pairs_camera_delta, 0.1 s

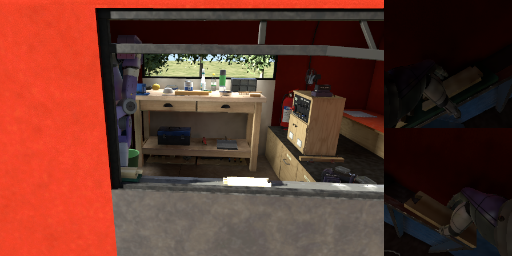R -1031 101 1256, 9 96 27, -5 28 -96, 50, tips 15 14 125, 21 80 125, 5 80 125, -13 78 121. L -635 177 1228, -12 96 27, 7 -26 96, 94, tips 15 8 124, 21 -101 125, 4 -102 125, -12 -102 122. Base. Camera 1293, 1 -96 -28

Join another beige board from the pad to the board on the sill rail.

R: position x=+0 y=+0 z=+0 grip=-15 thumb thumb_x=+2 thumb_y=+33 thumb_z=-8 index index_x=-1 index_y=-23 index_z=-4 middle middle_x=+0 middle_y=-6 middle_z=-1 ring ring_x=+0 ring_y=-5 ring_z=-1 | L: position x=+0 y=+9 z=-3 rotation rx=-5.6 ry=-0.2 rz=+0.4 grip=-1 middle middle_x=+0 middle_y=+0 middle_z=+0 ring ring_x=+0 ring_y=+1 ring_z=+0
